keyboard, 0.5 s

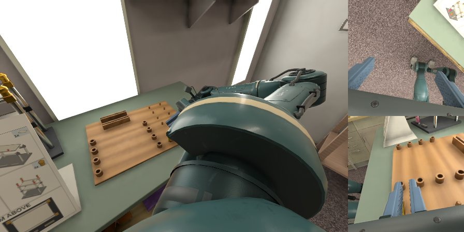R -16 376 423, -79 38 -48, -52 -2 85, 13. L -495 273 -222, 0 100 0, 44 0 90, 110. Base. Head -64 38. Camera 463, 0 62 78, 100 0 0

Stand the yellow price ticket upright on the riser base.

R> d55 f21 w9 e1 l2
